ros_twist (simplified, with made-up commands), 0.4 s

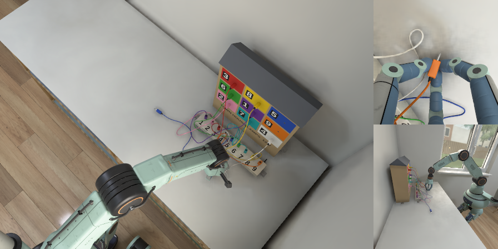R 531 -216 18, 10 -3 -99, -59 80 -8, 7, tips 0 -13 146, 9 8 145, -8 5 144. Base. Camera 191 -310 1284, 32 21 -92, 58 -81 1

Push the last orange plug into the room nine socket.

twist: {linear: {x: -0.111, y: -0.072, z: 0.003}, angular: {x: 0.00, y: 0.00, z: 0.00}}
gripper: {position: 0.000}
thumb: {thumb_x: 0.000, thumb_y: 0.000, thumb_z: 0.000}
index: {index_x: 0.003, index_y: -0.007, index_z: -0.001}
middle: {middle_x: -0.006, middle_y: 0.003, middle_z: 0.004}
cmd_vel: {linear: {x: 0.000, y: 0.000}, angular: {z: 0.000}}
